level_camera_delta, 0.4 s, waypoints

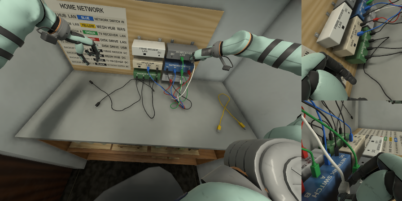R 251 267 514, 0 71 70, -100 0 0, 4, tips 14 27 104, 15 50 106, 6 38 54. L -227 243 395, -1 100 0, -69 0 -72, 16, tips 13 -19 104, 13 -59 105, 5 -36 62. Base. Head -25 40. Camera 496, 6 78 63, 100 -8 0

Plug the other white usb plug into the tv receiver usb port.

R501500507500500500496t502527488i504473486m500500499 L500501501500500500500t500500500i500500500m500500500 B500500500 E501500
